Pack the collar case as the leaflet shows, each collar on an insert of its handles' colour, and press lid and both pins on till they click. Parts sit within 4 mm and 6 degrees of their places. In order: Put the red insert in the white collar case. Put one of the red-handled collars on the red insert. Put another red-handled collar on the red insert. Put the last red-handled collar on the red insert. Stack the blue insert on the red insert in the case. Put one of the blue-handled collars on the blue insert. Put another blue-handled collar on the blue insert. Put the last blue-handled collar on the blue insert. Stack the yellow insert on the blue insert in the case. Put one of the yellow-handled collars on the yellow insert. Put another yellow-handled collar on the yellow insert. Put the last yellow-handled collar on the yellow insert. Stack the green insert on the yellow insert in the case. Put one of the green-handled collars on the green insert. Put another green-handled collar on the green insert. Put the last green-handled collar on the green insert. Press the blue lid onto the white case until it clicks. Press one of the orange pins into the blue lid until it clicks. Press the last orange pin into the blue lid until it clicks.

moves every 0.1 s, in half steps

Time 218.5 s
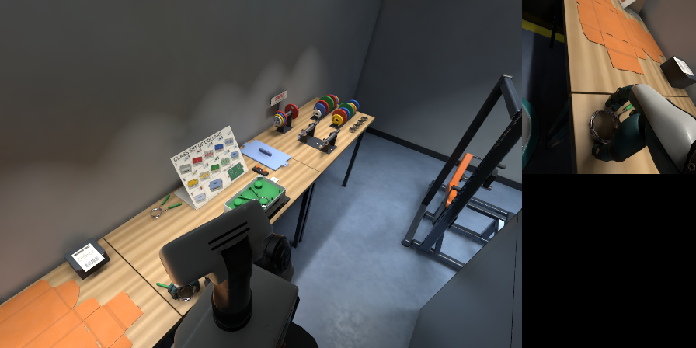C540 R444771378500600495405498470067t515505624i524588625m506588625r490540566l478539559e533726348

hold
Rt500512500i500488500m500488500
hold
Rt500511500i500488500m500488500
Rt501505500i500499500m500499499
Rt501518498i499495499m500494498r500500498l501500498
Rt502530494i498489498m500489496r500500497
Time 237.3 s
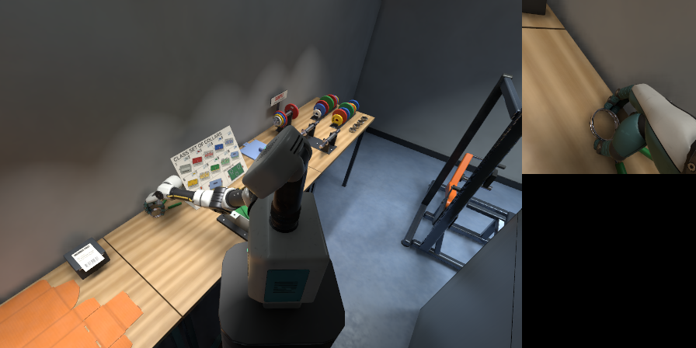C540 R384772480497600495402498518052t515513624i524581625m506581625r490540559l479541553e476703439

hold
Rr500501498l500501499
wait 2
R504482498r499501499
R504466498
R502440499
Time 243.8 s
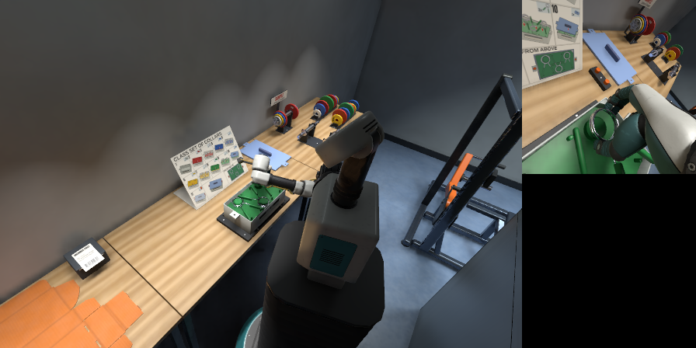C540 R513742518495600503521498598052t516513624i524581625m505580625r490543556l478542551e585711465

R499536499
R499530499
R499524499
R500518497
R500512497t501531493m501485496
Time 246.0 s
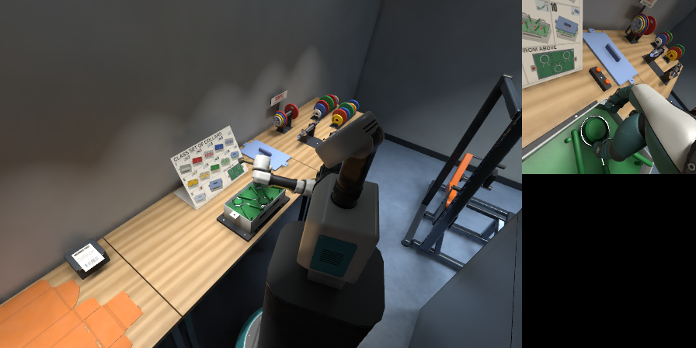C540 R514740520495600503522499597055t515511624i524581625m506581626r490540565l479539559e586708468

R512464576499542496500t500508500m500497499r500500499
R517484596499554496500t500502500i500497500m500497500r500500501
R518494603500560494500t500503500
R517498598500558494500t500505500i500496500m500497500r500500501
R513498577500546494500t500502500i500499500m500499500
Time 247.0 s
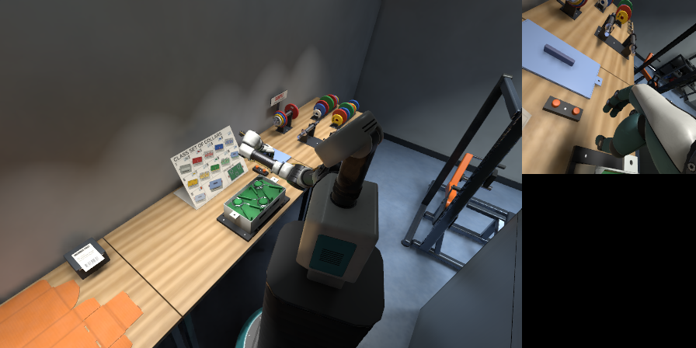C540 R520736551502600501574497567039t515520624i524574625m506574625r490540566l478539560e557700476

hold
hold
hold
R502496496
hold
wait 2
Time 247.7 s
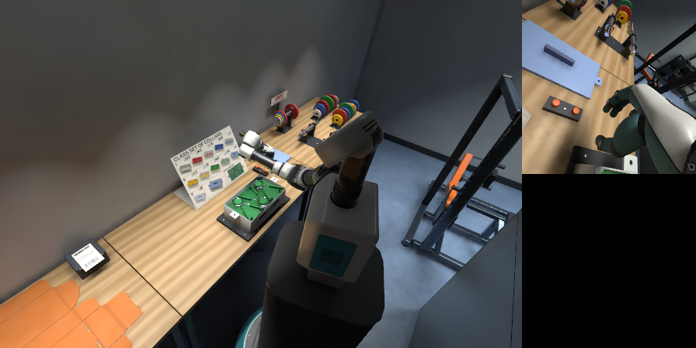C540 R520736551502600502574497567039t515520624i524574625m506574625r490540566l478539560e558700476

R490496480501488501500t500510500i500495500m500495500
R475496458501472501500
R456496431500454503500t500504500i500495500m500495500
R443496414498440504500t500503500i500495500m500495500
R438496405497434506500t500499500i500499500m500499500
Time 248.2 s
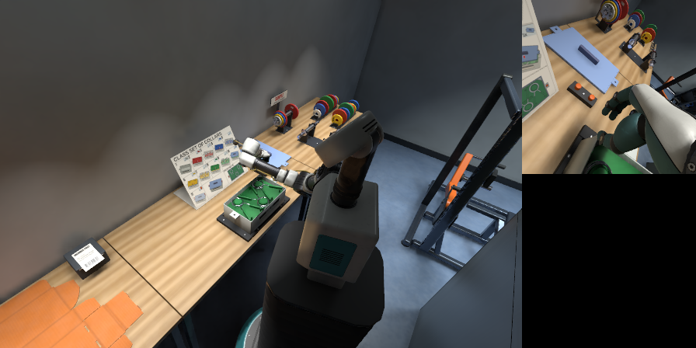C540 R510736536500600502546498589025t515528624i524567625m506567626r490540566l478539560e564706472

R439496407496432504500t501508498i499497499m500497498r500500499l501500499
R443498411496432504500t500501500i500499500m500499500l501500500
R446498414496432504500t501510498i499494499m500494499r500500498l500500499
R450498418494432503500t501517494i499490497m500490497r500500497l500500498
R455496424494432503500t499498500i500501500m500501500r500500501l500500501
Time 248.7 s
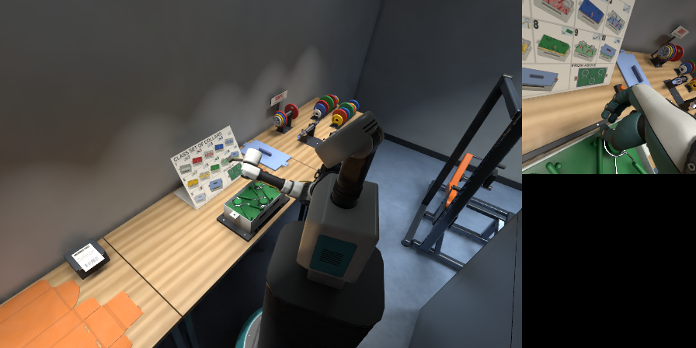C540 R496736514498600497487503599003t516542621i523559623m506559623r490540564l479539558e571713463

R462496432494432503500t499491502i501503501m500503501
R467498438496432501500r500500502
R476498444494432500500m500501501
R481498450494432500500
R486496455494432500500
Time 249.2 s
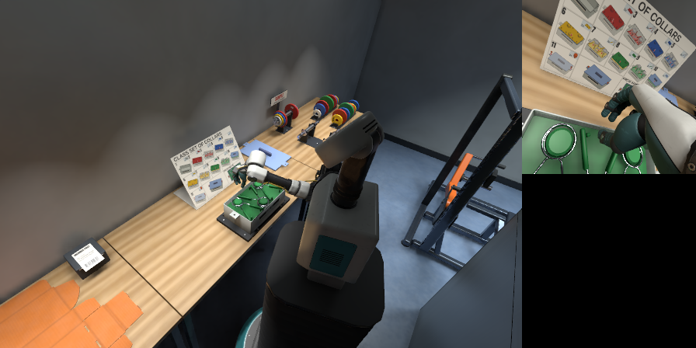C540 R489736500501600492433506574020t515529624i524564625m506564625r490540566l479539560e578712464

R493496460493432498500
R500498467493432498500
R505498473493430498500
R514496479494432497500
R518496484494432497500
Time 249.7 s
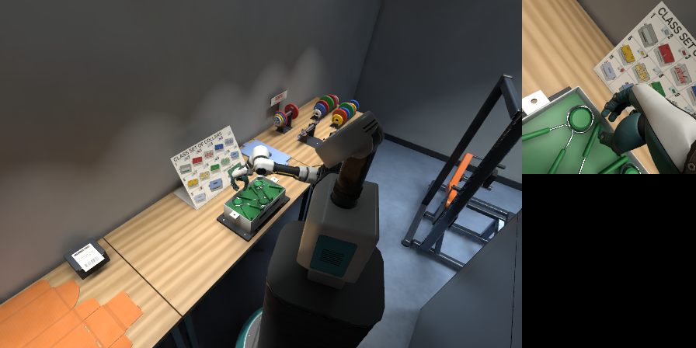C540 R491736492509599491403511521020t515529624i524564625m506564625r490540566l479539560e588699477

R522496488496432496500
R524496491496432496500
R530496494497434494500
R530496497497436494500
R526496498497448494500
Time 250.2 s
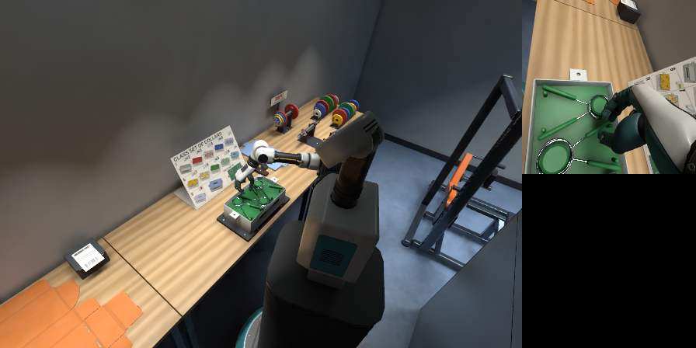C540 R498736491518598496408515464020t515529624i524564625m506564625r490540566l479539560e590686486

R517496498497462497500
R510496499499480499500
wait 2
R500498497
hold
B498498500
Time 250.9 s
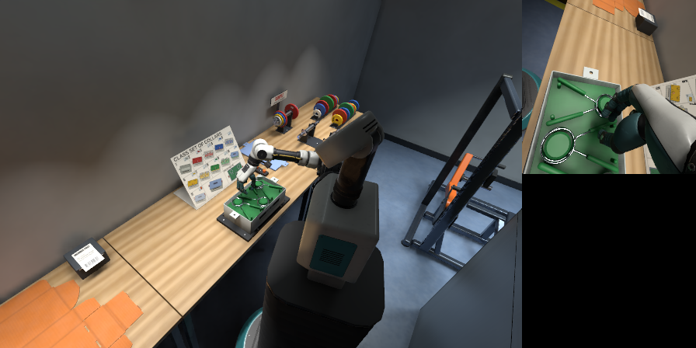C540 R500735491519598498413516452020t515529624i524564625m506564625r490540566l479539560e588685487

B493494500
B486487500
B479481500
B476478500
B475478500
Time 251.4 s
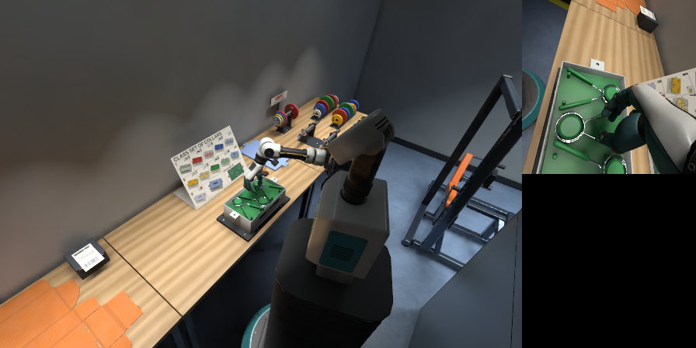C540 R511736496519598498413516452020t515529624i524564625m506564625r490540566l479539560e599684492

B476479500
B481483500
B488489500
hold
hold
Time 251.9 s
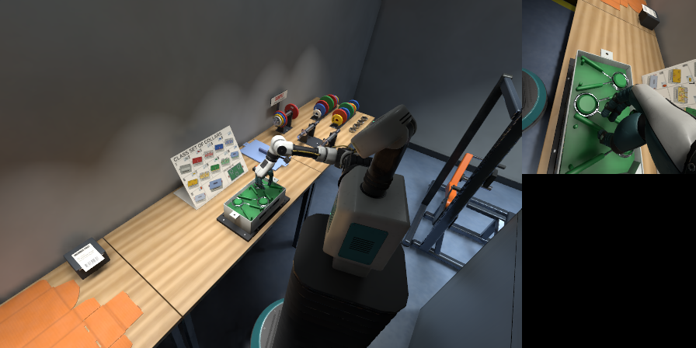C540 R522735500519598498413515452020t515529624i524564625m506564625r490540566l479539560e609686496

hold
hold
hold
hold
hold
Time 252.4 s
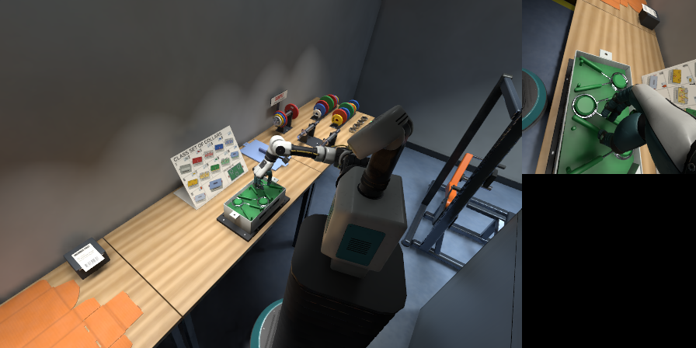C540 R521735500519598498413516452020t515529624i524564625m506564625r490540566l479539560e609685496

hold
hold
R497510497
R496524498
R497532500
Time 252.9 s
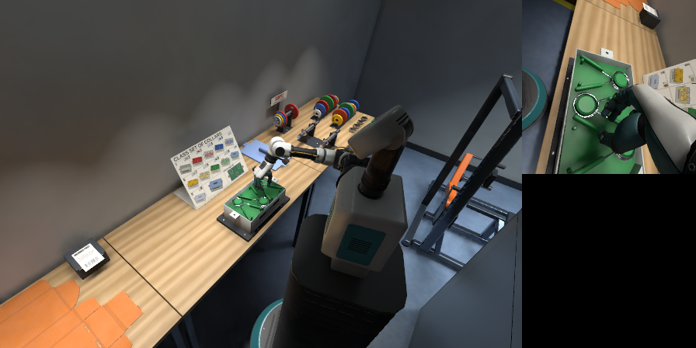C540 R521738500519598498413516452020t515529624i524564625m506564625r490540566l479539560e608688494

R497532500
R499520499
hold
hold
hold
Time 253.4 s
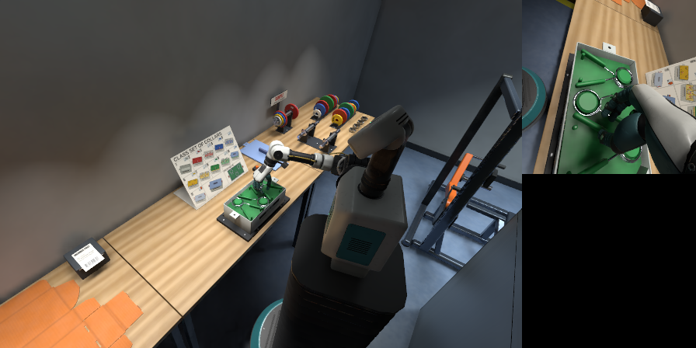C540 R520743500519598498413516452020t515529624i524564625m506564625r490540566l479539560e607693492

R501502499499500501500
R504510499
R506518500499500501500
R506522500499500501500
R504520499
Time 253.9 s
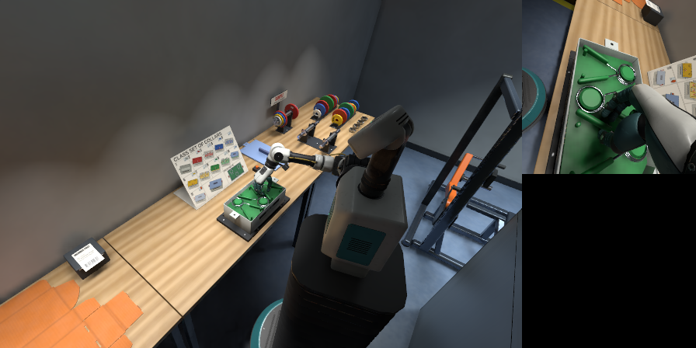C540 R521747501518598496413514452020t515529624i524564625m506564625r490540566l479539560e608693491

R503514497
R501506499
hold
hold
Rt500504500i500496500m500495500
hold
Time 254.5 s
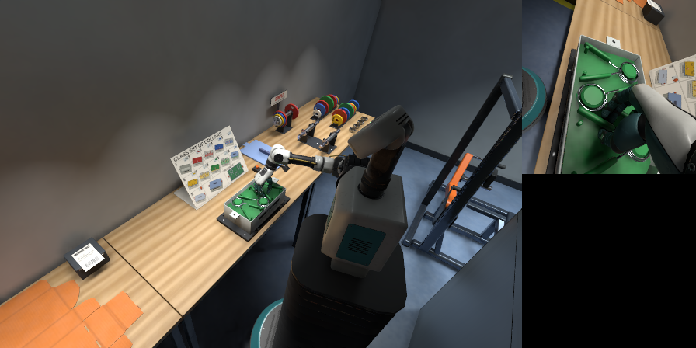C540 R522749501518598496413514452019t515530624i524564625m506563625r490540566l479539560e608694490

Rt500504500i500496500m500495500
Rt500503500i500496500m500495500
Rt500503500i500496500m500495500
Rt500503500i500496500m500499499
Rt500499500i500495500
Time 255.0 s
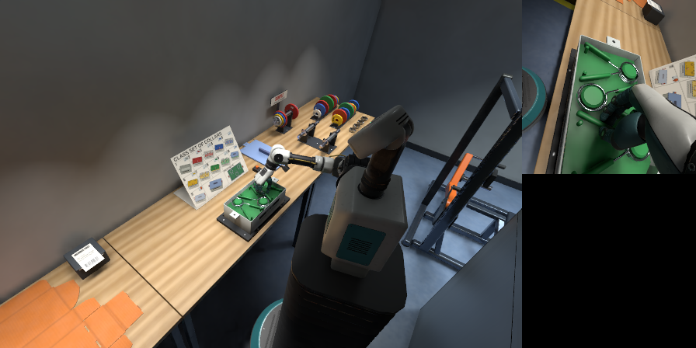C540 R522749501518598496413514452007t515534624i524557625m506557626r490540566l479539560e608694490

Ri500495500m500502500
hold
Rt501509498i499498499m500497499r500500499l500500499
Rt502518495i498496498m500493497r500500497l501500497
Rt502523492i498493496m499491495
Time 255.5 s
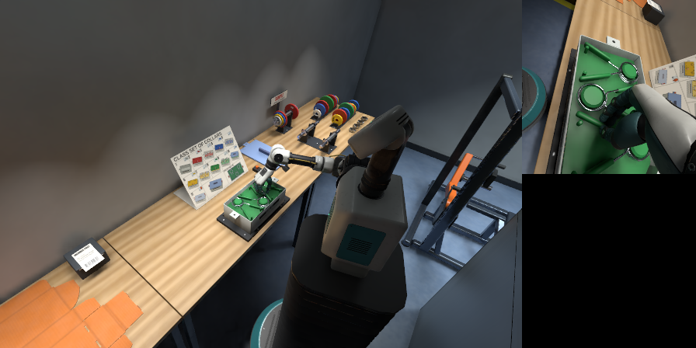C540 R522748501518598496413514452001t516538623i523554625m506555624r490540564l479539558e608694490

Rt501513496i498493497m499495498r500500497l501501497
Rt500505499i499497499m500498500r500500497l500500497
Rt500506498i499497499m500498500r500500497
Rt501507497m500497499r500500497l500501498
Rt501509497i499496499r500501498
Rt501510496i499496498m500496498l500501499
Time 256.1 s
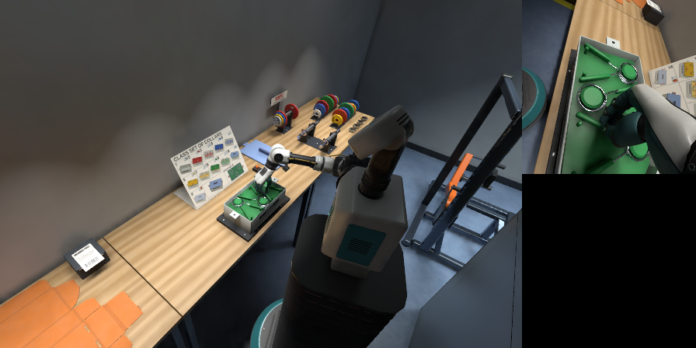C540 R522748501518598496413514452000t516542623i523551624m506553623r490540560l479540554e608694490

Rt501511496i499495498r500501499l500501499
R503502497t501512495m500495498r500501498l500501498
Rt501513495i499494498
R504502496t502514494i499494497
Rm499494498r499501498l500500499
hold
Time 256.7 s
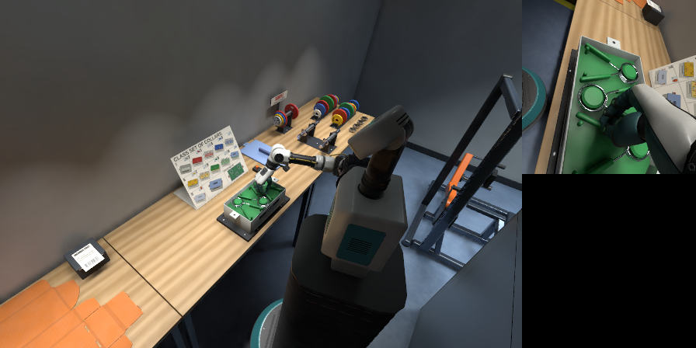C540 R522748500518598497413514452000t515542623i523550624m506553623r490542557l478541552e609693491

hold
R502496496r500501499
R500484497t502514494i499495498
R499460499t501507497i500500499m500499499r500500502l500500501
R496438498500504500500t500496501i500505501m501506501r500499503l500499503
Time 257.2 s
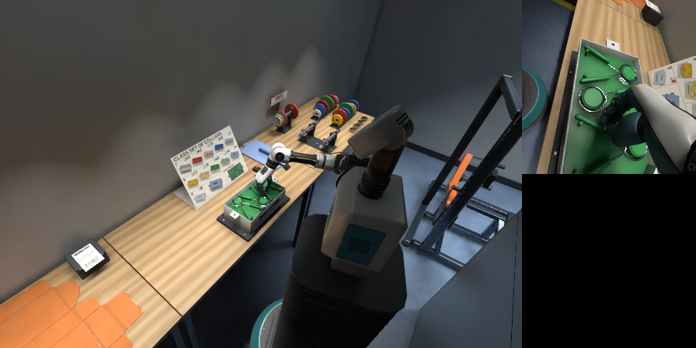C540 R522745500518598496413514452000t515544622i523552624m505551623r490543556l478541551e610690493

R486440497500522503500t500477503i501516501m501519502r500498508l501498507
R473454497501540504500t500475503i501515501m501516502r500499505
R463474498501554504500i500517501m500516501
R458488498501562504500r500500502l500500502
R456498499501566504500r500500502
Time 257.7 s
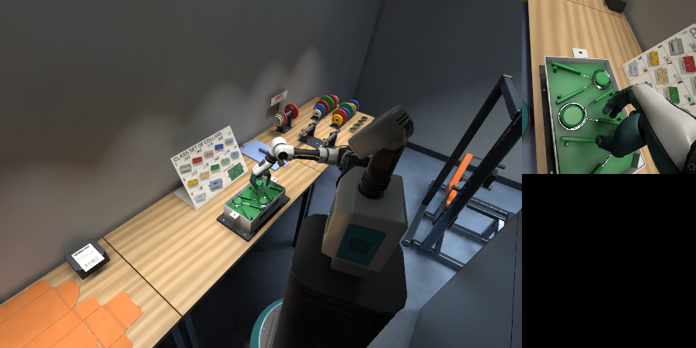C540 R515735500513599492402511486038t515520625i524572625m506573625r490541563l479539558e611686495

R460498504504568504500i500502500m500501500r500500502
R463498507504568504500r500500502
R467498511506568503500
R472498517507568502500r500499501
R476498522507570502500
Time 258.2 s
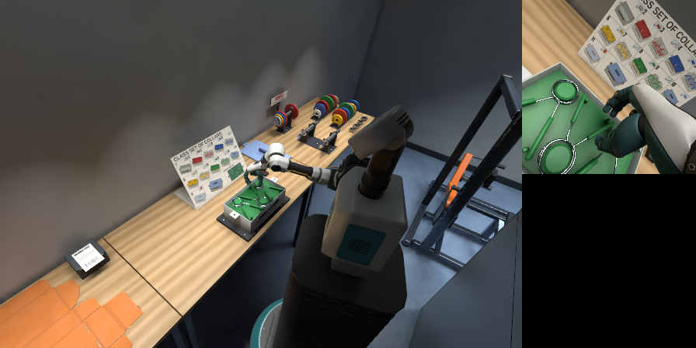C540 R506735503503599490411508544040t515519625i524574626m506574625r490541566l478539559e602707479

R483500526506570500500
R487500531506570500500
R493498536507568499500
R498498542507568499500
R505498550506568497500
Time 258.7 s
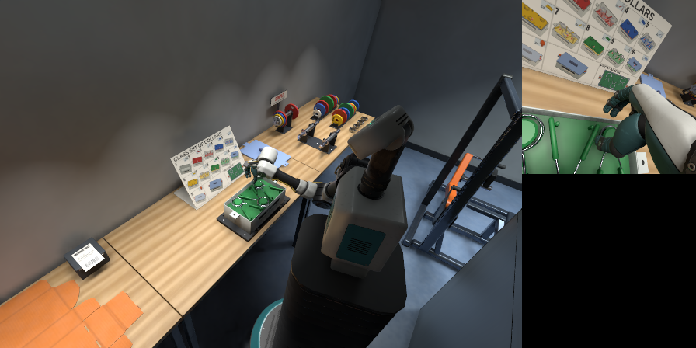C540 R503735512497600494453504588040t515519625i524574626m506574625r490540566l478539559e585717465

R510500556507568496500
R514498560506568495500
R518498562506568495500
R524498568504570496500
R527498571504568496500
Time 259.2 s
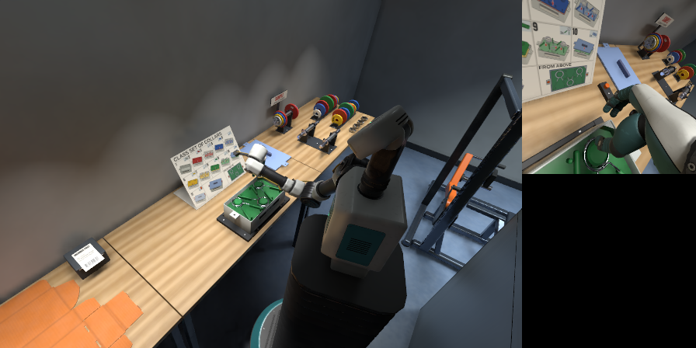C540 R507735529497600500512501599040t515519625i524574626m506574625r490540566l478539559e571714466

R531496575505568493500
R531496575503566494500
R524496559504552496500
R519496542503538497500
R512496519501520499500
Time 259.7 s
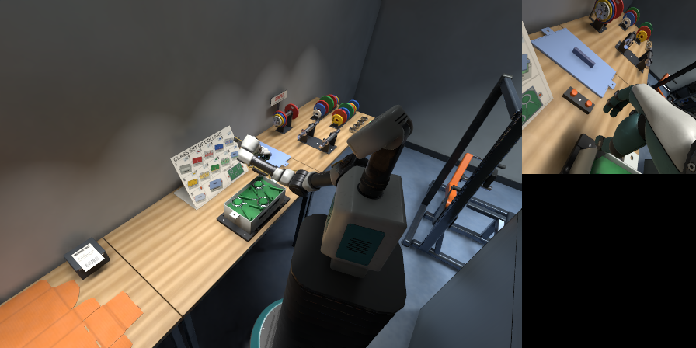C540 R513736546502600503558497581040t515519625i524574626m506574625r490540566l478539559e559704473

hold
hold
hold
hold
B500498500
